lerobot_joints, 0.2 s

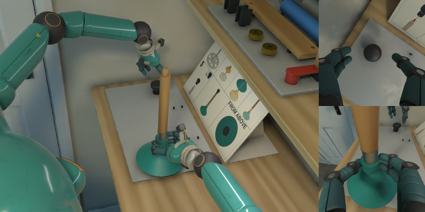R joints 84 56 -78 105 125 -17 42, 492 51 100, 15 90 -41, 99 -17 0, 31, tips 0 -27 145, 12 22 146, -12 20 146. L joints 113 57 -114 60 109 -53 121, 699 343 88, 37 7 -93, 14 -99 -2, 86, tips 0 52 146, 12 -51 147, -12 -52 147. Torso joints 454. Base. Camera -92 -597 944, 51 59 -63, 77 -63 3
{"right_j1.pos": 84.3, "right_j2.pos": 56.5, "right_j3.pos": -77.7, "right_j4.pos": 105.1, "right_j5.pos": 124.9, "right_j6.pos": -16.7, "right_j7.pos": 42.2, "right_grip.pos": 25, "right_thumb_x.pos": 0.0, "right_thumb_y.pos": -27.4, "right_thumb_z.pos": 145.1, "right_index_x.pos": 11.5, "right_index_y.pos": 21.6, "right_index_z.pos": 145.7, "right_middle_x.pos": -11.5, "right_middle_y.pos": 20.5, "right_middle_z.pos": 145.8, "left_j1.pos": 113.1, "left_j2.pos": 57.4, "left_j3.pos": -114.0, "left_j4.pos": 60.1, "left_j5.pos": 108.8, "left_j6.pos": -52.8, "left_j7.pos": 120.7, "left_grip.pos": 69, "left_thumb_x.pos": 0.0, "left_thumb_y.pos": 52.3, "left_thumb_z.pos": 145.8, "left_index_x.pos": 11.5, "left_index_y.pos": -51.1, "left_index_z.pos": 146.5, "left_middle_x.pos": -11.5, "left_middle_y.pos": -51.6, "left_middle_z.pos": 146.8, "t1.pos": 454.0, "forward.pos": 0.0, "left.pos": 0.0, "turn_left.pos": 0.0}

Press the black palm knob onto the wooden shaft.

{"right_j1.pos": 84.2, "right_j2.pos": 56.4, "right_j3.pos": -77.6, "right_j4.pos": 105.0, "right_j5.pos": 124.8, "right_j6.pos": -16.8, "right_j7.pos": 42.1, "right_grip.pos": 13, "right_thumb_x.pos": 0.0, "right_thumb_y.pos": -3.3, "right_thumb_z.pos": 136.1, "right_index_x.pos": 11.5, "right_index_y.pos": 0.6, "right_index_z.pos": 137.7, "right_middle_x.pos": -11.5, "right_middle_y.pos": 2.1, "right_middle_z.pos": 138.8, "left_j1.pos": 110.6, "left_j2.pos": 56.3, "left_j3.pos": -113.9, "left_j4.pos": 59.8, "left_j5.pos": 107.4, "left_j6.pos": -50.3, "left_j7.pos": 121.9, "left_grip.pos": 57, "left_thumb_x.pos": 0.0, "left_thumb_y.pos": 48.3, "left_thumb_z.pos": 145.8, "left_index_x.pos": 11.5, "left_index_y.pos": -39.1, "left_index_z.pos": 146.5, "left_middle_x.pos": -11.5, "left_middle_y.pos": -40.6, "left_middle_z.pos": 146.8, "t1.pos": 453.7, "forward.pos": 0.0, "left.pos": 0.2, "turn_left.pos": 0.0}
